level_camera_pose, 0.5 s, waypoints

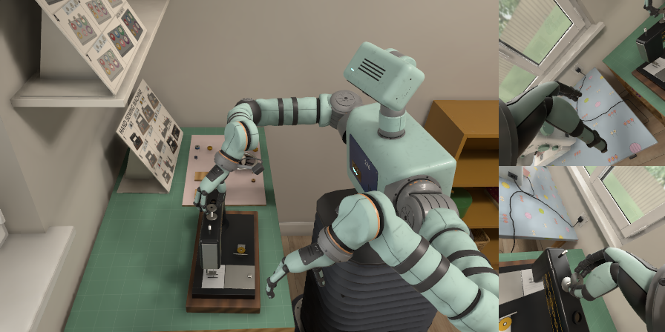R -76 702 774, 0 100 0, -82 0 -58, 22, tips 13 22 104, 20 56 105, 6 57 105. L 107 623 473, 0 100 0, 98 0 18, 81, tips 13 10 103, 18 -89 104, 3 -90 105. Base. Camera 966, 2 59 81, 100 -3 0
R481675444500600500418500442022t500500500i500500500m500500500 L527656368500600500598500518081t500500500i500500500m500500500 B500500500

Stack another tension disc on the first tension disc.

R481676444500600500418500442018t500502500m500499500 L527656369500600500598500518081
